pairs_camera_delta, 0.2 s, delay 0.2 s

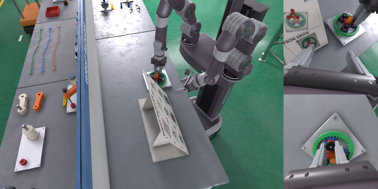R 115 -164 1303, 2 63 78, 94 26 -23, 25. L 229 -48 1137, -58 19 79, 50 -69 53, 90. Base. Camera 974, -4 -63 -77

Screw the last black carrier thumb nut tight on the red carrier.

R: position x=+0 y=+1 z=+0 rotation rx=+0.4 ry=+23.9 rz=+30.1 grip=+12 | L: position x=+0 y=+0 z=+0 rotation rx=-0.1 ry=+0.0 rz=+0.0 | base forward=+0 left=+0 turn_left=+0.0
